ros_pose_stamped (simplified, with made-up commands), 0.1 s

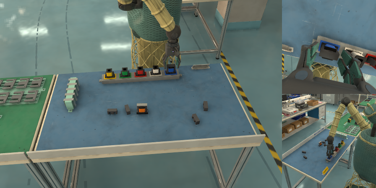R 512 -6 98, 1 -1 -100, -10 -100 0, 70. Base. Camera 1687 -350 1027, -71 8 -70, 15 99 -4
pose: {position: {x: 0.5118, y: -0.0065, z: 0.0976}, orientation: {x: 0.999, y: -0.048, z: 0.004, w: 0.002}}
gripper: {position: 0.0696}
base: {forward: 0.0000, left: 0.0000, turn_left: 0.000}

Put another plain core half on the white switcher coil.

pose: {position: {x: 0.5223, y: -0.0053, z: 0.1195}, orientation: {x: 0.998, y: -0.057, z: 0.004, w: 0.002}}
gripper: {position: 0.0736}
base: {forward: 0.0001, left: 0.0000, turn_left: 0.000}
